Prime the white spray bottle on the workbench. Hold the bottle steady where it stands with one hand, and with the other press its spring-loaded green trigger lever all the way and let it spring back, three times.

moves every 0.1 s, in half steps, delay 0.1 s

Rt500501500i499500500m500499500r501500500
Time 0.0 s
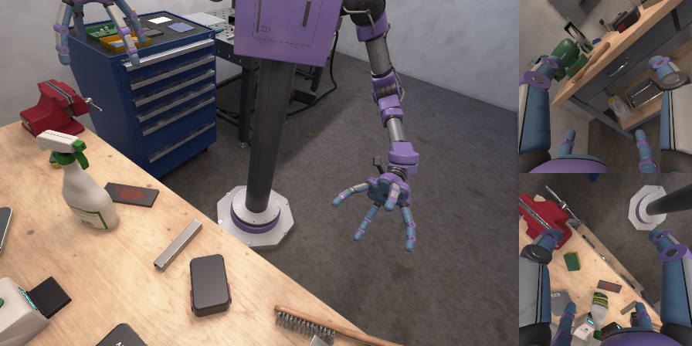C544 R403573431500600500583500445195t500390679i609500679m500609679r391500679 L592646356443521420418492556195t500610679i610500679m500390679r390500679

R500502496499502497500t500505500i495500500m500495500r505500500 L496496498502502501500
R501508489498504495500 L490488498503504503500
R502516477497510488500t500504500i496500500m500496500r504500500 L476474496506510507500
R507524461494516480500t500503500i496500500m500496500r504500500 L461460493509516509500
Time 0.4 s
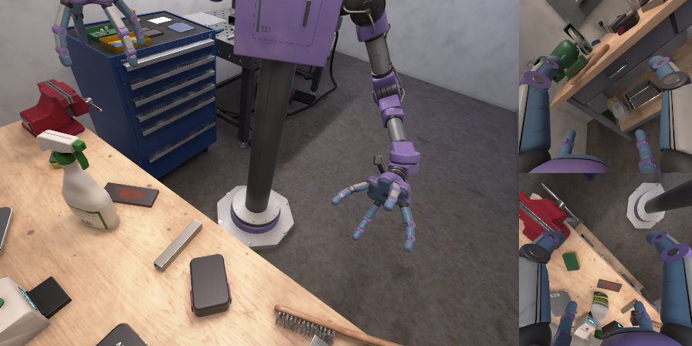C544 R404574429504600498581496442189t500396679i604500679m500604679r396500679 L590644356440521423420489559195t500610679i610500679m500390679r390500679

R512528450492518474500t500503500i496500500m500496500r504500500 L453450492513518510500
R518528447491518472500t500503500 L448446494514518513500
R522526442489518471500t500499500i499500500m500499500r501500500 L444446497516518514500
R525526441486520472500t500504501i493500501m500493501r507500501 L444446497516516514500
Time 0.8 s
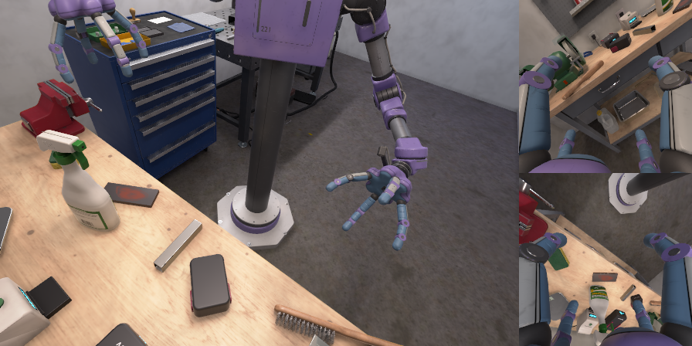C544 R408580417524597490569476432182t500399679i600500679m500600679r400500679 L578633355429522434430476567195t500610679i610500679m500390679r390500679

R528524443486520472500t500501500i501500500m500501500r499500500 L442446498518516515500
R533520442486518472500t500505501i494500501m500494501r506500501 L441446499518514515500
R533522438484518473500t500499499i503500499m500503499r497500499 L439448499518512515500
R532522440484518473500t500499499 L439448499517512516500
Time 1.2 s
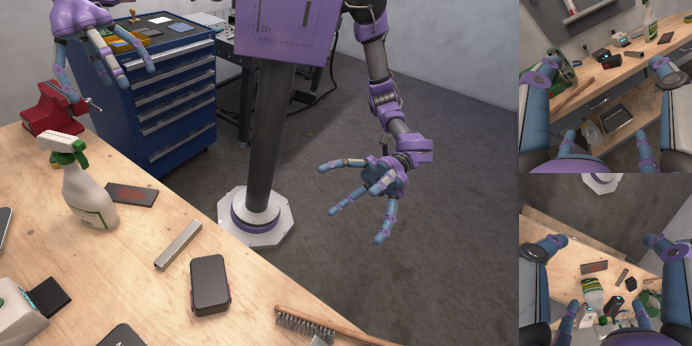C544 R415585405541588477553457427175t500402680i596500680m500596680r404500680 L565621355420522444440459569195t500610679i610500679m500390679r390500679

R534520445484520473500 L441446499517512516500
R534524441482520472500 L440448497518512515500
R533526447482520472500 L441448499516510514500
R533526451482518472500 L441448499516510514500
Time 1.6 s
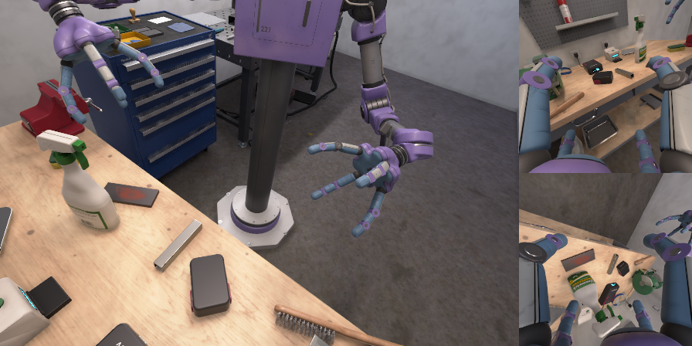C544 R423590393553575461532440427180t500400679i600500679m500600679r400500679 L552610355414519453451445568195t500610679i610500679m500390679r390500679

R532530453481520474500 L440448497516510514500
R530532459480522476500 L440448497516510514500
R525532465482522476500 L439448499517510512500
R521534468482522476500 L439448494517510512500
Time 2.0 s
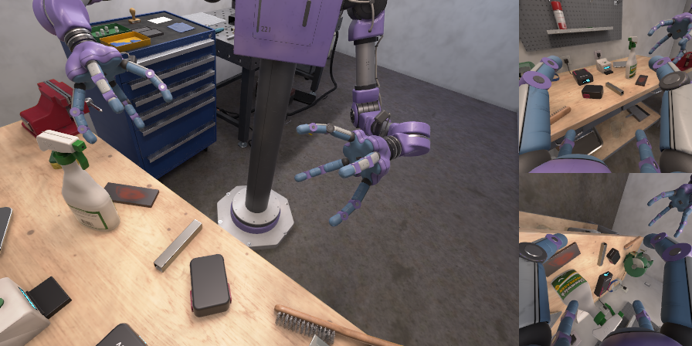C544 R430596384559559445508427432180t500400679i600500679m500600679r400500679 L539599354409515461462432563195t500610679i610500679m500390679r390500679

R520532472481522478500 L442450493517510510500
R516530479482522481500 L446454493516510507500
R514526484484520482500 L447458491516508507500
R509522491485520484500 L450460490515508507500
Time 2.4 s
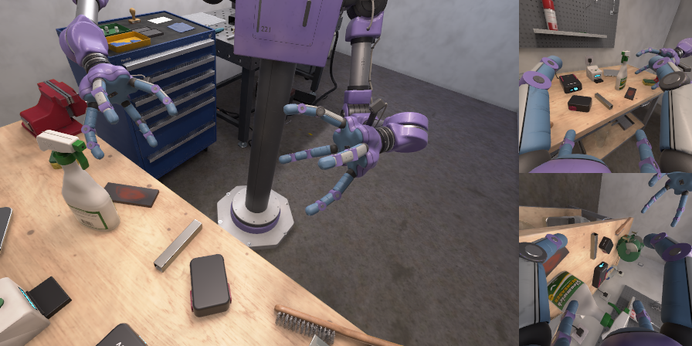C544 R433601379557542430486420441180t500400679i600500679m500600679r400500679 L527588353406513469471422556195t500610679i610500679m500390679r390500679

R505520494487520485500 L452464489515508505500
R500520496485522484500 L449464486515510505500
R495518496483524484500 L440462482517510506500
R494518495482528485500 L436460477520512505500
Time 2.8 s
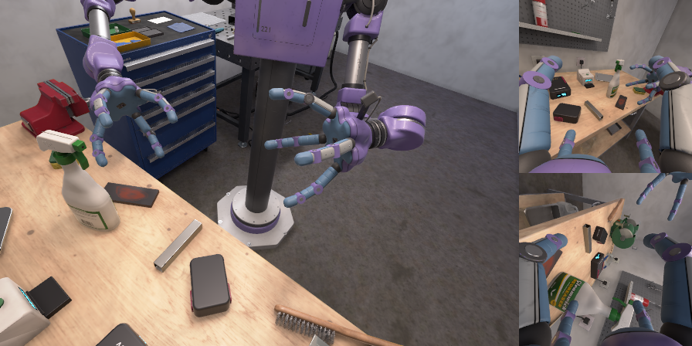C544 R433605377549527417468417454180t500400679i600500679m500600679r400500679 L515581350403512478479415548195t500610679i610500679m500390679r390500679

R491516496482528485500 L432462476520512505500
R487512494484528486500 L430466475520512505500
R483510494484530486500 L430470475520514505500
R480508495486530487500 L430474475520514505500
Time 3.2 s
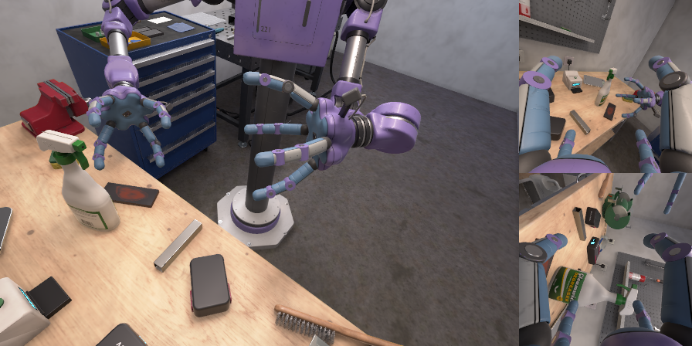C544 R430607375532512406451417473180t500400679i600500679m500600679r400500679 L500573345401511490486408536195t500610679i610500679m500390679r390500679

R477508496486530487500 L428478476519514506500
R476508496488532488500 L424480479518512508500
R475508493488532488500 L425482481518512508500
R476510491490532489500 L424486483520512509500
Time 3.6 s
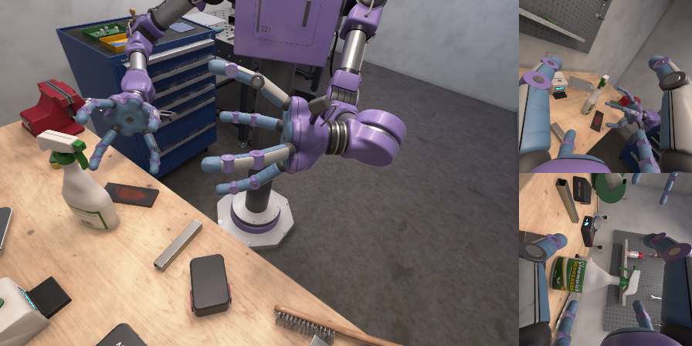C544 R424608374510501400440420493180t500400679i600500679m500600679r400500679 L484568341400505502495403524195t500610679i610500679m500390679r390500679

R476516489492534490500 L424490483519510511500
R481518485496534489500 L423492485520508514500
R484520482499532488500 L424496488520506514500
R492522479501530489500 L432502489518504513500
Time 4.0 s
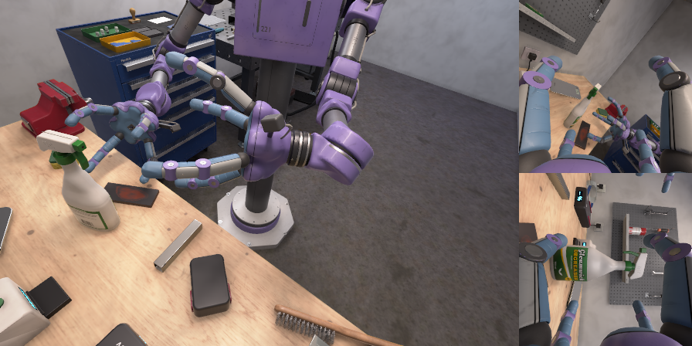C544 R418612370485497401434426512180t500400679i600500679m500600679r400500679 L467566338401495510506401509195t500610679i610500679m500390679r390500679

R501522478502524490500 L446506493516500509500
R507516479503516493500 L461506493512498508500
R505510485502510495500 L474506495507498503500
R504506491502506496500 L488502497504498502500
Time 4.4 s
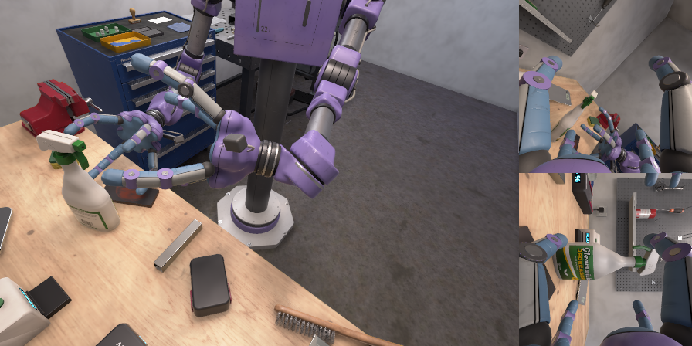C544 R418615366472500404433429520180t500400679i600500679m500600679r400500679 L458567337401488510512401499195t500610679i610500679m500390679r390500679

hold
L500502500
hold
hold
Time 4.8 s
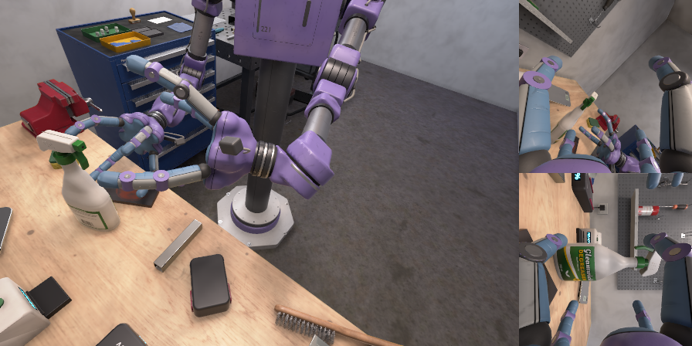C544 R418616366470500404432429521180t500400679i600500679m500600679r400500679 L458567336401488510512401499195t500610679i610500679m500390679r390500679

R497504497
R494508489
R489512475
R484516462t500502500i499500500m500499500r501500500
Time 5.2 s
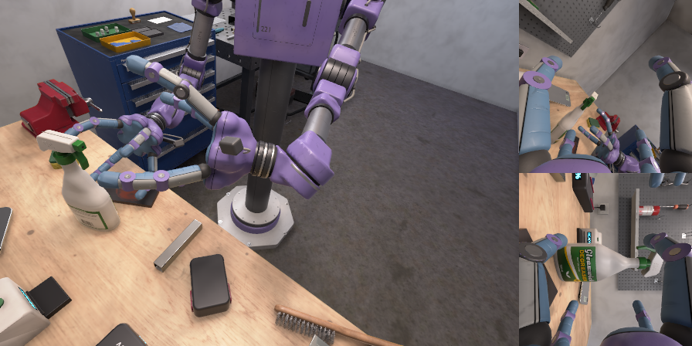C544 R417617363471500404432429521180t500400679i600500679m500600679r400500679 L458567336401488510512401499195t500610679i610500679m500390679r390500679

R480514451t500506500i495500500m500495500r505500500
R481510445t500506500
R484506449i495500500m500495500r505500500
R486502458i495500500m500495500r505500500
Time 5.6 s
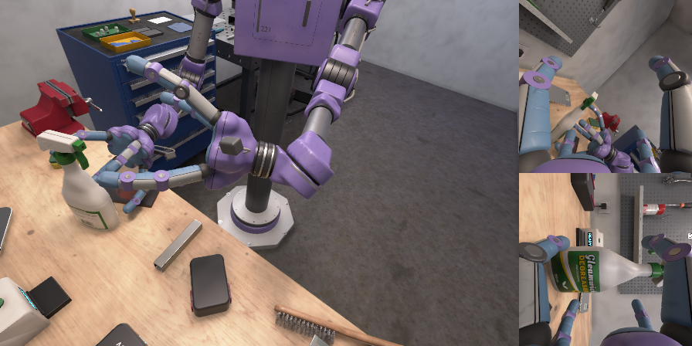C544 R414620352471500404432429521169t500406679i595500679m500595679r405500679 L458567336401488509512401499195t500610679i610500679m500390679r390500679

R489500471t500501500i495500500m500495500r505500500
R493502481t500502500i495500500m500495500r505500500
R496500489t500503500i495500500m500495500r505500500
Rt500504500i495500500m500495500r505500500
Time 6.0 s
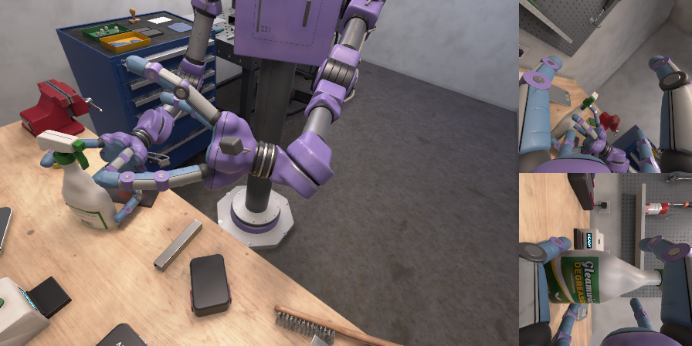C544 R412620347471500404432429521161t500408679i589500679m500589679r411500679 L458567336401488510512401499195t500610679i610500679m500390679r390500679

Rt500504500i495500500m500495500r505500500
Rt500504500i495500500m500495500r505500500
Rt500504500i495500500m500495500r505500500
Rt500504500i495500500m500495500r501500500
Rt500499500i495500500m500495500
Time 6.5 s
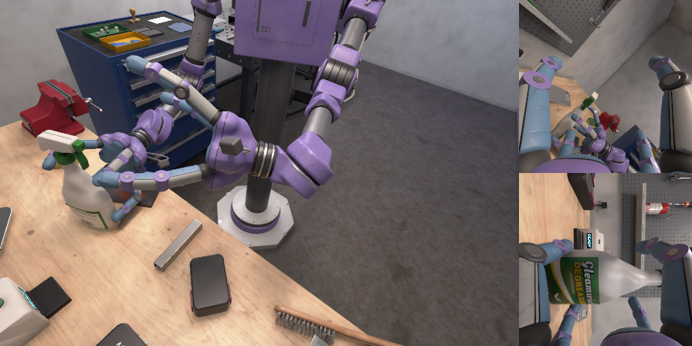C544 R412620347471500404432429521148t500413679i581500679m500581679r415500679 L458567336401488510512401499195t500610679i610500679m500390679r390500679

Ri495500500m500495500
Ri495500500m500495500
Ri495500500m500495500
Ri495500500m500495500
Ri495500500m500495500
Ri495500500m500495500
Ri495500500m500495500
Ri495500500m500495500
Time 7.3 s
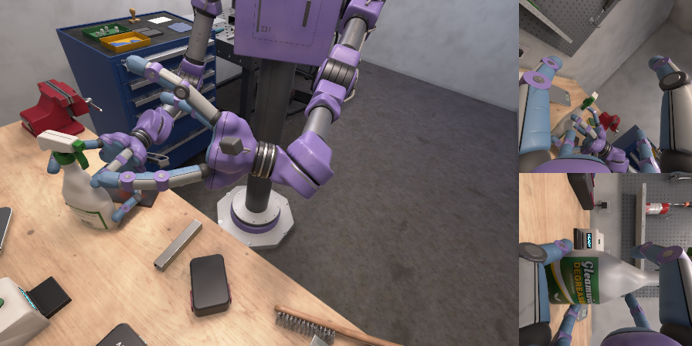C544 R412620347471500404432429521139t500411679i569500679m500569679r415500679 L458567336401488510512401499195t500610679i610500679m500390679r390500679

Ri495500500m500495500
Ri495500500m500495500
Ri495500500m500495500
Ri495500500m500495500
Ri495500500m500495500
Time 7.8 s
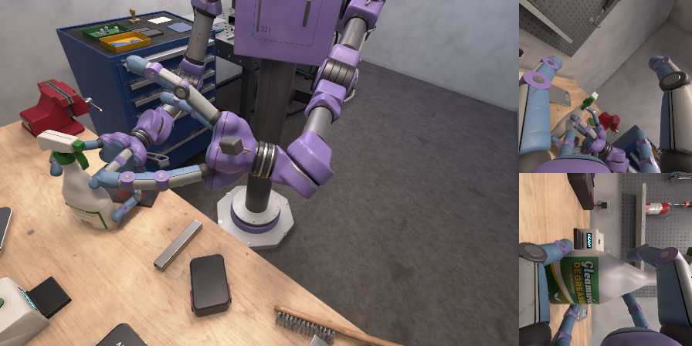C544 R412620347471500404432429521133t500411679i564500679m500564679r415500679 L458567336401488510512401499195t500610679i610500679m500390679r390500679

Ri495500500m500495500
Ri495500500m500495500
Ri495500500m500495500
Ri495500500m500495500
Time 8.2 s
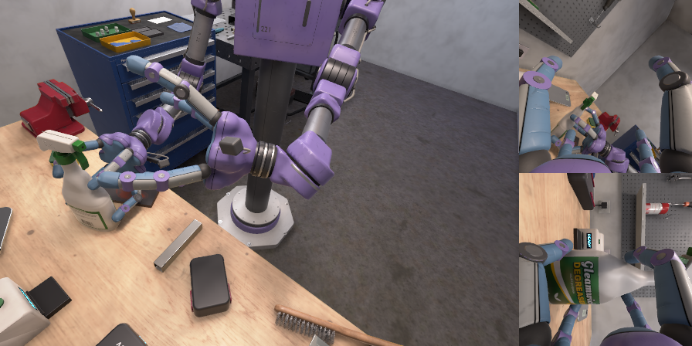C544 R412620347471500404432429521127t500411679i558500679m500558679r415500679 L458567336401488510512401499195t500610679i610500679m500390679r390500679

Ri495500500m500495500
Ri501500500m500495500
Ri501500500m500495500
Rt500513500i491500498m500493498r509500500
Rt500523500i478500494m500480494r523500500
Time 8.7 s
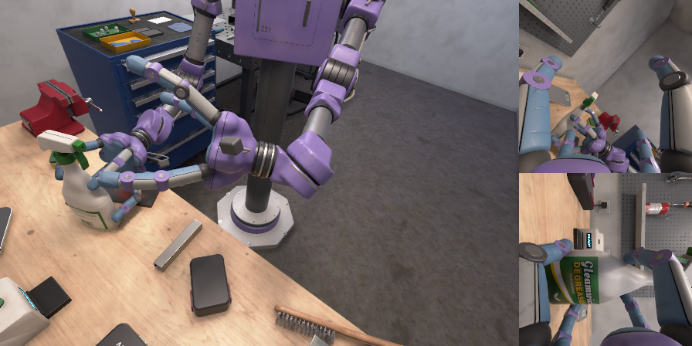C544 R412619347471500404432429521120t500413679i556500679m500553679r416500679 L458567336401488510512401499195t500610679i610500679m500390679r390500679

Rt500531498i467500488m500469488r536500497
Rt500529498i466500488m501466487r538499496
Rr536497496
Rm502466487
Ri468501489
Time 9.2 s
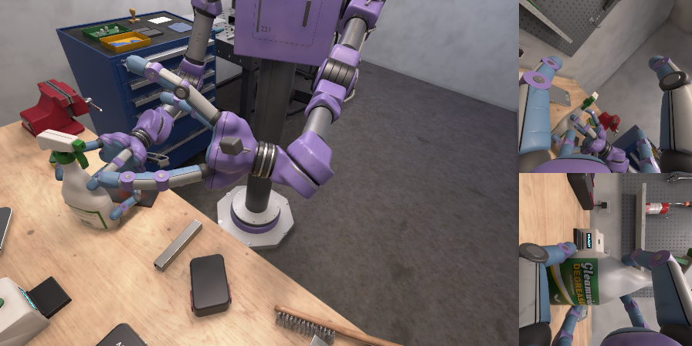C544 R412619347471500404432430521114t500418678i553500678m499552678r419503679 L458567336401488510512401499195t500610679i610500679m500390679r390500679

Rr536495496
R506502501
R513502500
R528502497i469502489m503466487
R544502496500498500500
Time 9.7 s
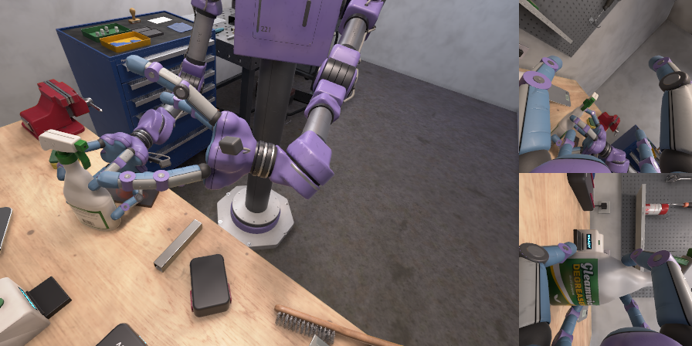C544 R414619347470500404432429521114t500419678i552500678m499553678r419504679 L458567336401488510512401499195t500610679i610500679m500390679r390500679

R553502495i469503489m504467488
R557502495
R553504494t500523498i468505489m503468488r537491496
R546504495 L498500499
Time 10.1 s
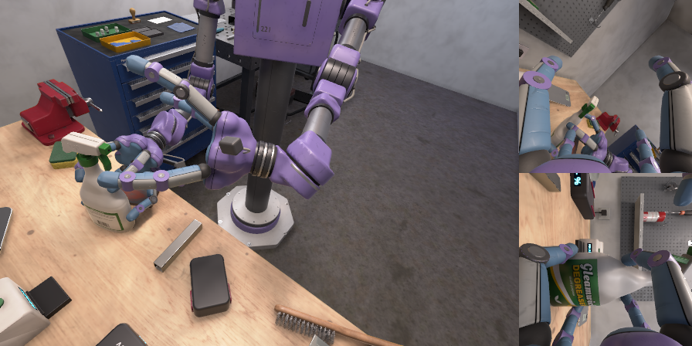C544 R425619346471500404433429521112t500421678i552500678m500553678r419505679 L458567336401488510512401499195t500610679i610500679m500390679r390500679

R534504498 L498500499
R522504499i469506488
R513504500i469507488m503466487
Ri469507489m503467488r537490496
